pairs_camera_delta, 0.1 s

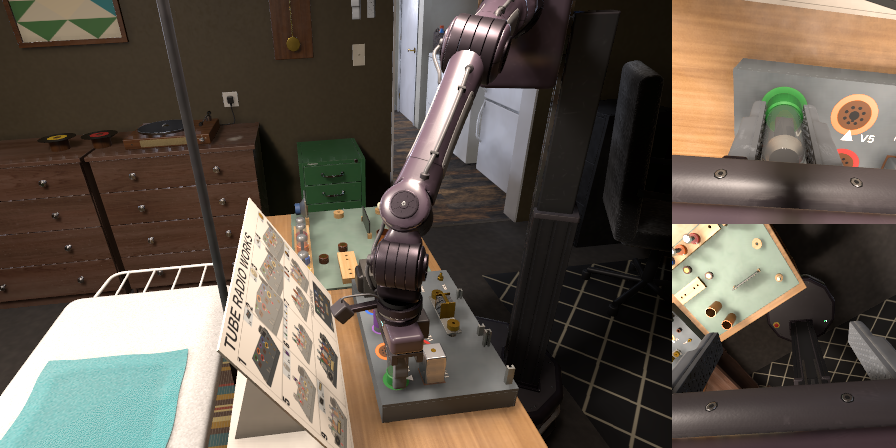R 74 -554 1099, 5 89 46, 37 -44 82, 110. L 98 240 680, 4 89 46, -13 -46 88, 30. Base. Camera 595, -5 -89 -46

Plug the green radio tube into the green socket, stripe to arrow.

R: position x=-2 y=+2 z=-2 rotation rx=+0.2 ry=+0.0 rz=-0.1 | L: position x=+1 y=+11 z=+8 rotation rx=+0.0 ry=+0.1 rz=-0.1 grip=-30 | base forward=+0 left=+0 turn_left=+0.0
